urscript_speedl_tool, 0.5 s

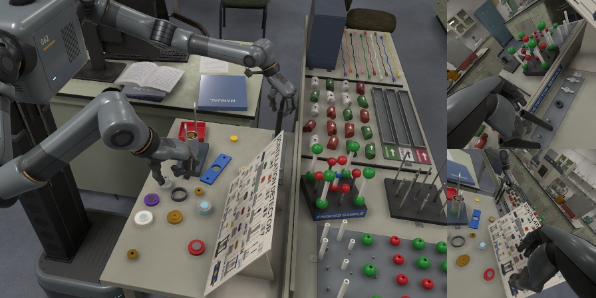R -109 641 641, 0 100 -1, 87 0 49, 44, tips 16 16 123, 26 77 124, 6 77 125, -13 41 66. L 217 790 1126, 1 100 1, -83 0 56, 29, tips 17 -24 123, 26 -70 125, 6 -69 124, -13 -40 67. Base. Camera 958, 1 66 75, 100 -2 0

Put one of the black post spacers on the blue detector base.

speedl(in_tool([0.000, 0.000, 0.000, 0.00, 0.00, 0.00]), a=5) # right
rq_move(138) # right
set_thumb([0.000, 0.000, 0.000]) # right
set_index([0.000, 0.000, 0.000]) # right
set_middle([0.000, 0.000, 0.000]) # right
set_ring([0.000, 0.000, 0.000]) # right
speedl(in_tool([0.001, 0.000, 0.021, 0.00, 0.00, 0.00]), a=5) # left
rq_move(181) # left
set_thumb([0.000, -0.003, 0.000]) # left
set_index([0.000, 0.002, 0.000]) # left
set_middle([0.000, 0.003, 0.000]) # left
set_ring([0.000, 0.000, 0.000]) # left
set_base([0.000, 0.000, 0.000])
